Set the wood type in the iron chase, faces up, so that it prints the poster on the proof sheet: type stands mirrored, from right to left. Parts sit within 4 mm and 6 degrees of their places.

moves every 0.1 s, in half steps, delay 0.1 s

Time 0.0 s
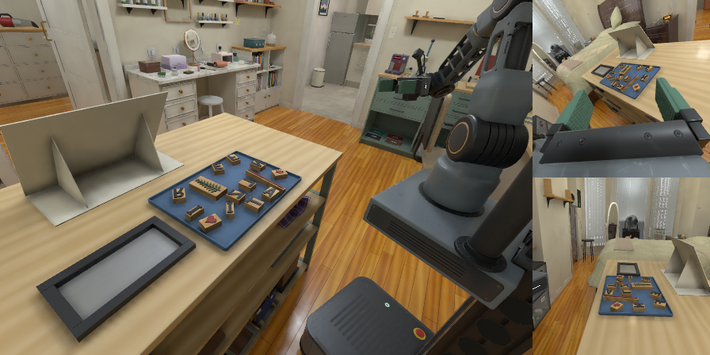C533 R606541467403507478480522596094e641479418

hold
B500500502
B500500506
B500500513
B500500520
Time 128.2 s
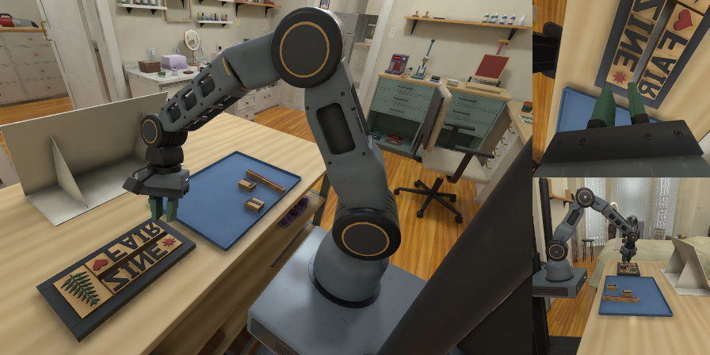C533 R456601363493594468402499520022e522505352

R573500608500592500500
R572500606501590502500
R573500608502592504500
R574500610500592504500
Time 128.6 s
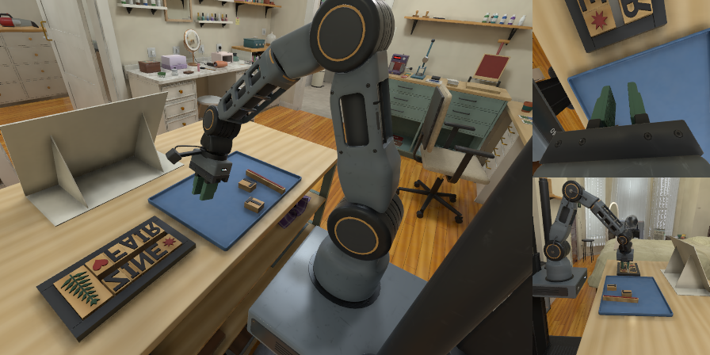C533 R472601386472594480438498579022e536500354

R575500612501592506500
R578502613504592507500
R577506611502590508500
R577510611501588506500
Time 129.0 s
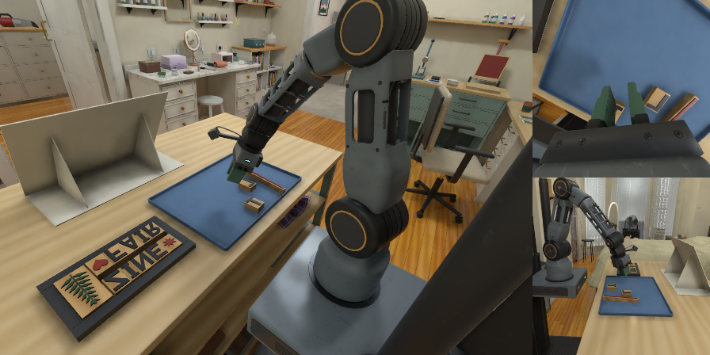C533 R489602410461592505503497600022e543499355

R575514607500582504500
R566518594498570505500
R554522576497556504500
R537524553498538501500
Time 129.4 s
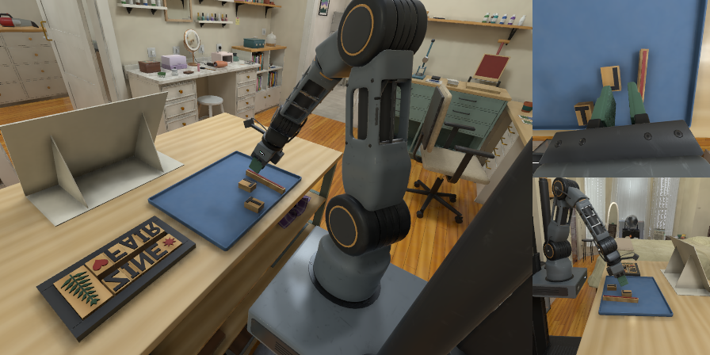C533 R506606431465591524557500582022e545501362

R520522530500522500500
R508518514500510500500
R501512506
hold
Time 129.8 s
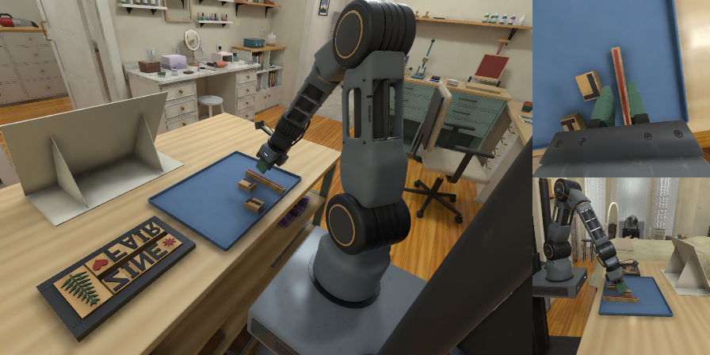C533 R507610433467591526563501578022e544502366

hold
hold
R499508498
R498518496
R498524496502500499500
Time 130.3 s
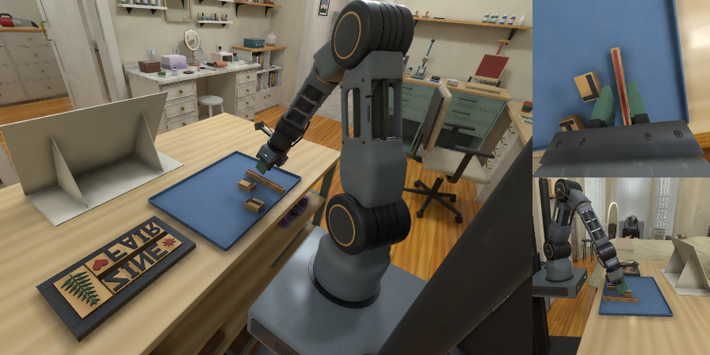C533 R507611433467591526563500578022e543503367

R499522498
R500518500
R500516500
R500512500
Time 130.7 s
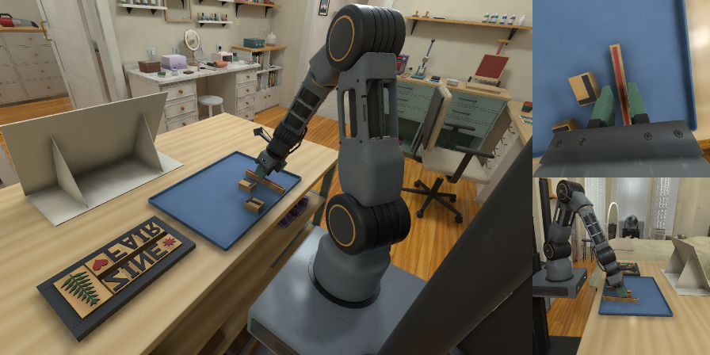C533 R507616433467591527563499578022e542504370

R500508500
hold
hold
hold
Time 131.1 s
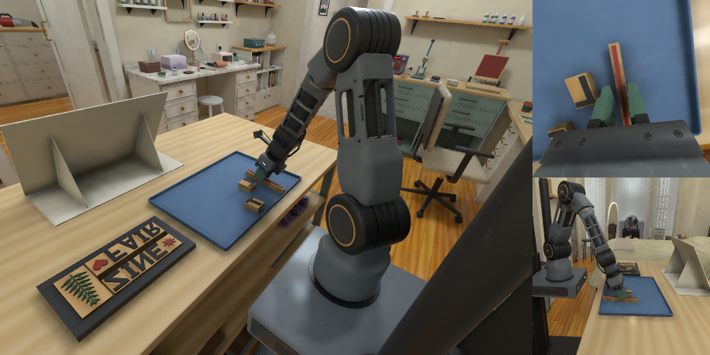C533 R507617433467591527563499578022e542505371

R500500500500500500478
hold
hold
hold
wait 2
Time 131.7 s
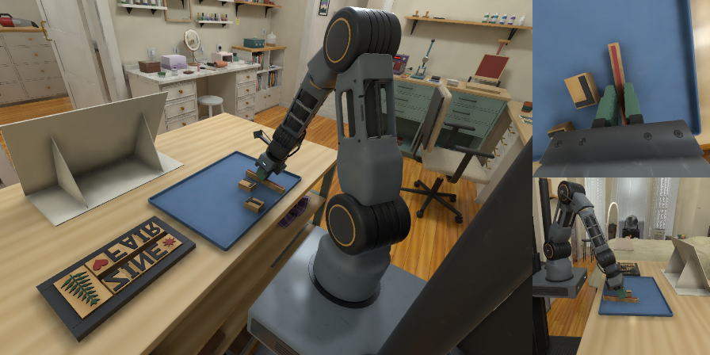C533 R507617433467591527563499578012e542505371

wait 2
R500490500
R500480500
R499470498
R498462496500498500500
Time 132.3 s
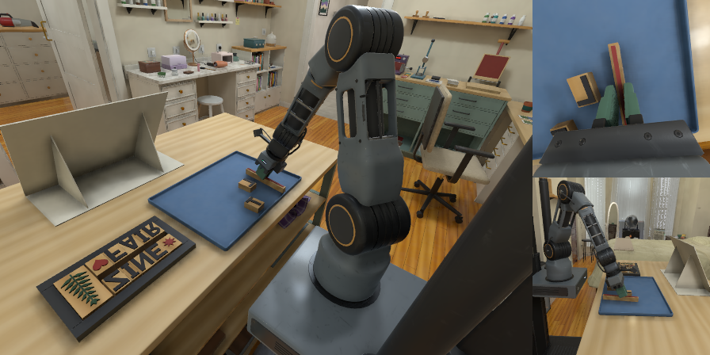C533 R507614433467591527563499578012e543503368

R491458491504494503500
R480458479509488504500
R464460458512480505500
R448466441512470505500
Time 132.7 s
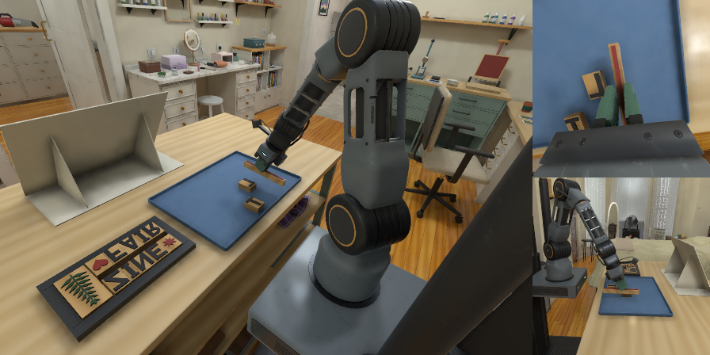C533 R502604428463588529555496583012e545500359

R437476425506462503500
R429484413501454502500
R426490408497450499500
R425494406496450497500
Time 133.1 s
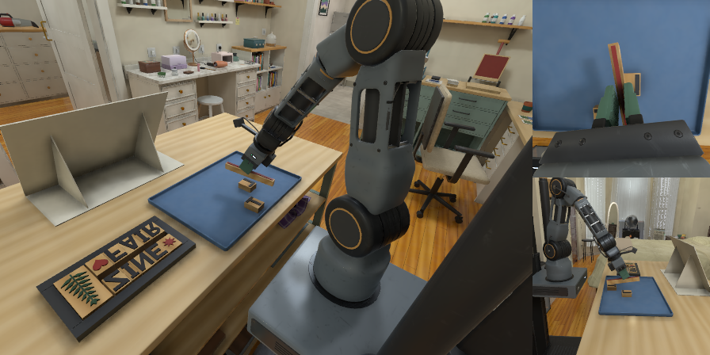C533 R490600412455587520531494595012e546498351

R424498404496448497500
R425500406496448497500
R428500407496448497500
R427500405498448496500
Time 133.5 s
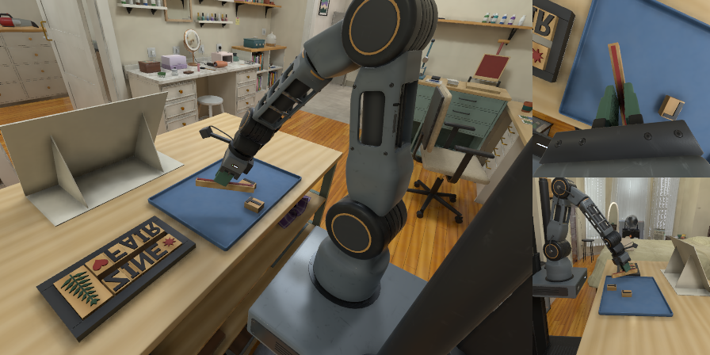C533 R473600392453588501492495600012e541498350

R427500405499448498500
R428500407497448499500
R430502406497450499500
R428506407499450498500
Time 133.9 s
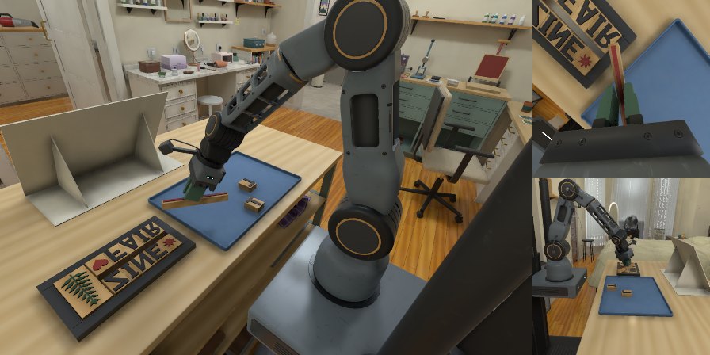C533 R457600372458589483455496589012e533500349

R428510407500452500500
R432514410499454498500
R439520419498460496500
R446526429500466496500
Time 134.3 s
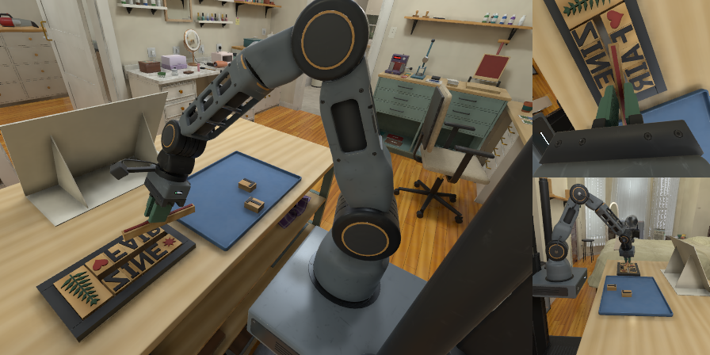C533 R442602352469590470427497568012e519506348

R463528452500476496500
R477526469498484496500
R488520486
R495516496500498500500
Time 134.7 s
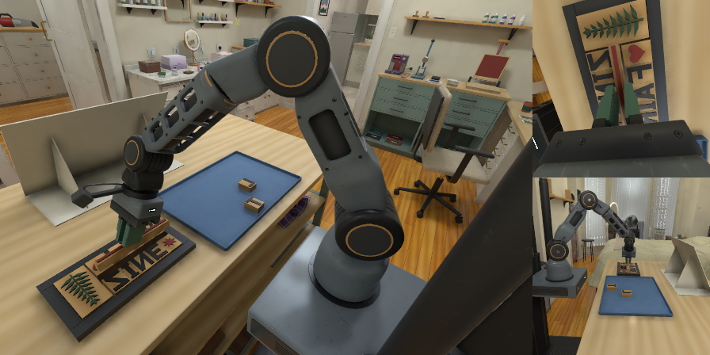C533 R435608343477591465417500556012e511510347

hold
hold
hold
R498502501
R498506501
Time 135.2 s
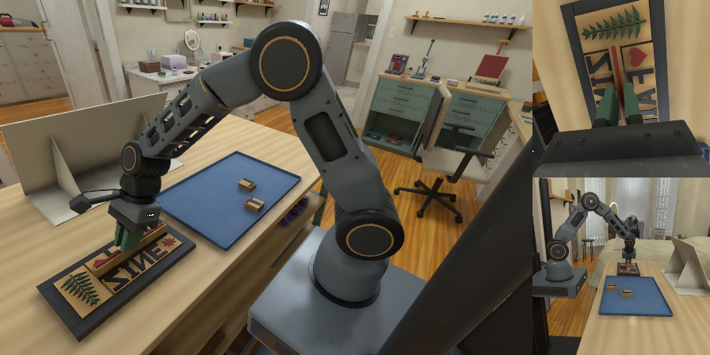C533 R435610343477591465417500556012e510511347

R499506503
R501504502498502501500
hold
hold
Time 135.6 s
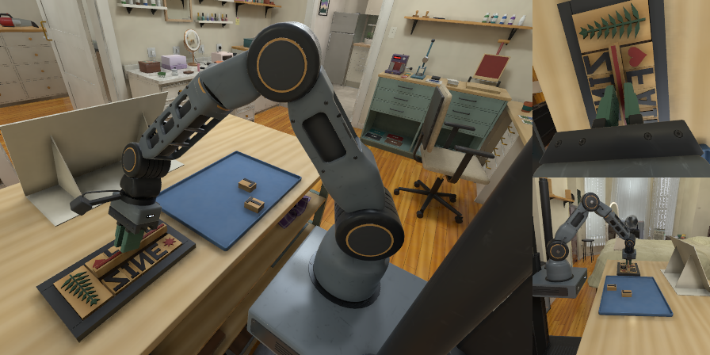C533 R435611343476590464417500556012e510511347

R500500500
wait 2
R501502502502500499500
hold
R500506500
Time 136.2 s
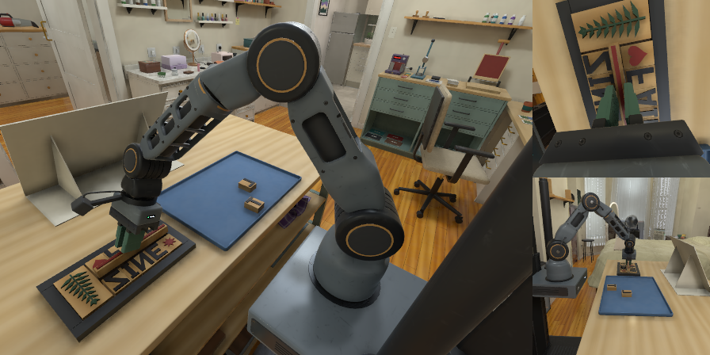C533 R435611343476591465417500556012e510511347

R500508500
R500510500
R499508498
R499508498
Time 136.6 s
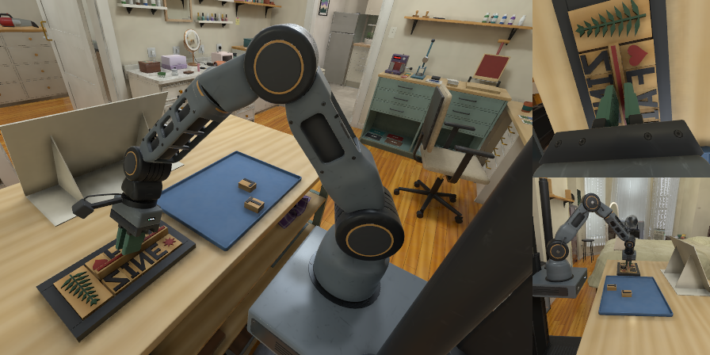C533 R434613343476591465417500556012e509512347

R500510500
R500510500
R500510500
R500508500
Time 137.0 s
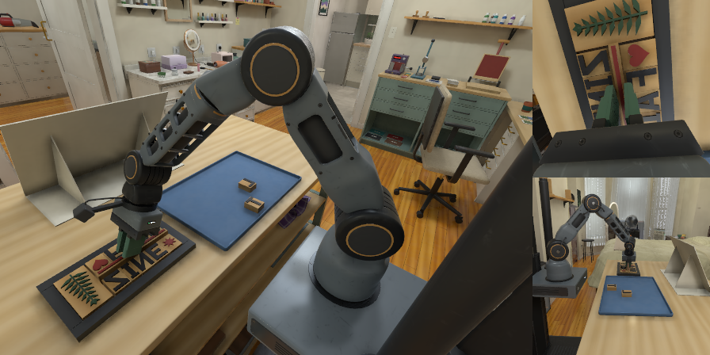C533 R434615343476591465417500556012e508513347

hold
hold
R500500500499500498510
R500500500499500498505
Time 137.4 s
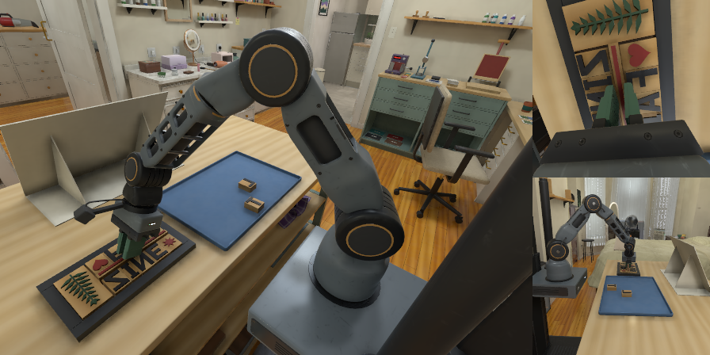C533 R434616343477591465417501556012e507513347

hold
hold
hold
R500490500
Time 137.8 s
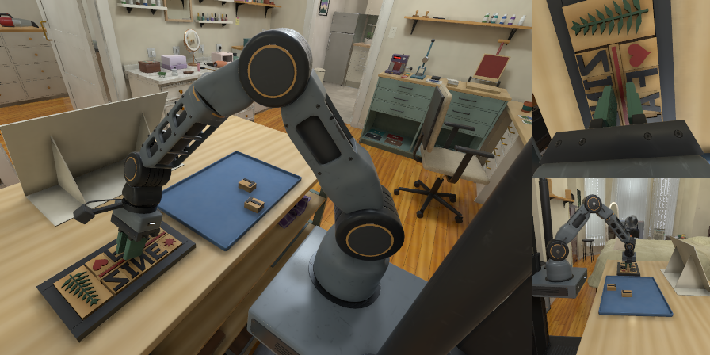C533 R434616343477591465417501556017e507513347

R500476500
R499456498
R496438497
R493424495
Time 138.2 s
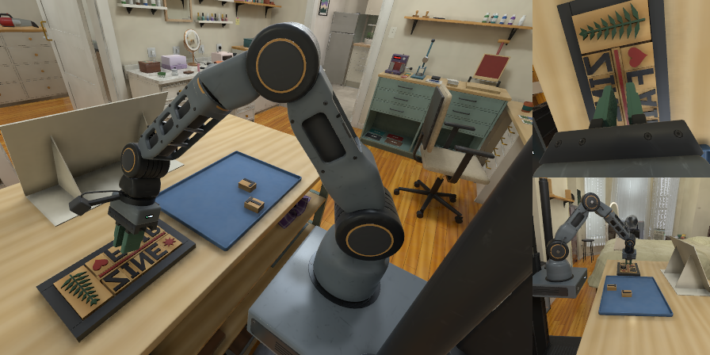C533 R434607343477591465417501556017e511510346

R488414490500498500540
R484410486500498500540
R481412485500500500540
R482424487500500500540
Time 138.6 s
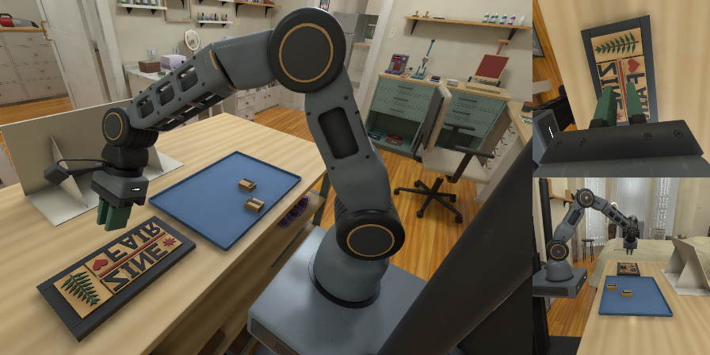C533 R431588340477591465417501556024e518506344

R484438486500500500540
R487460489500500500540
R489482492500500500540
R494494497498500501540
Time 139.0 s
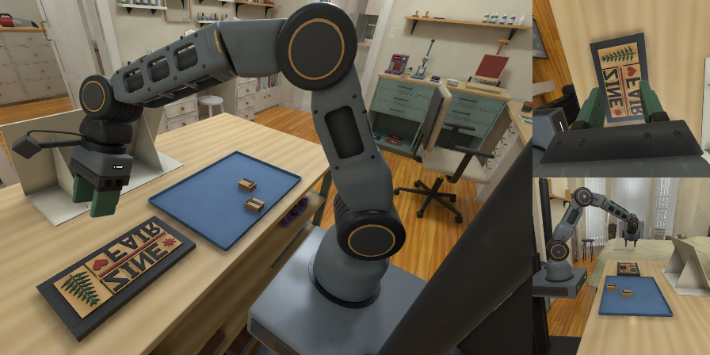C533 R428578338477591465417500556060e518506343

R499500498498500501533
R500500500500500500500
hold
hold
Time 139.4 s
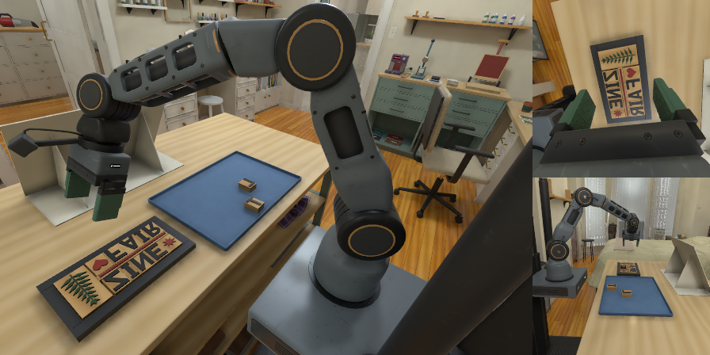C533 R427578338477591465417501556093e518506343

hold
hold
hold
hold
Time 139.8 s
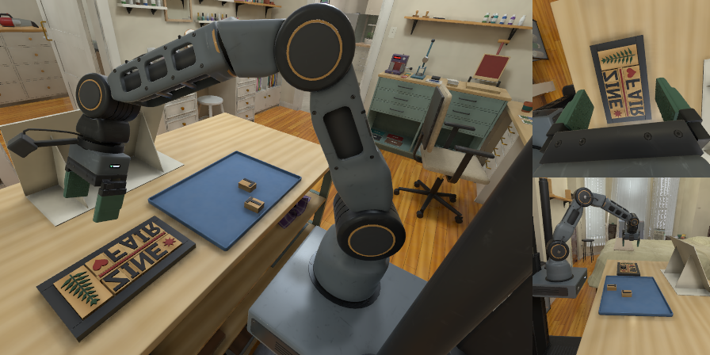C533 R427578338477591465417501556093e518506343

hold
hold
hold
hold
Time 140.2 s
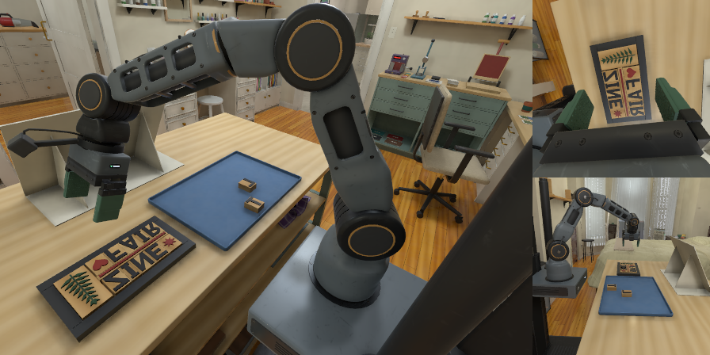C533 R427578338477591465417501556093e518506343

done
